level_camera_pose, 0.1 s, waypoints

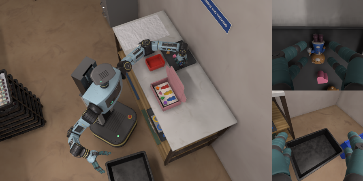R -263 1582 248, 79 53 -30, -23 -20 -95, 112, tips 19 -66 131, 19 66 131, -19 66 131, -19 -66 131. L 344 1687 1127, 4 100 4, -93 5 -37, 41, tips 19 29 131, 19 -29 131, -19 -29 131, -19 29 131. Base. Camera 2519, -3 89 45, 100 3 0
R434896312579553470477480405112t500500500i500500500m500500500r500500500 L586922532504600504407505463041t500500500i500500500m500500500r500500500 B500500500

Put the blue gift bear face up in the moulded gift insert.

L586924532504600504407506463042r500501500
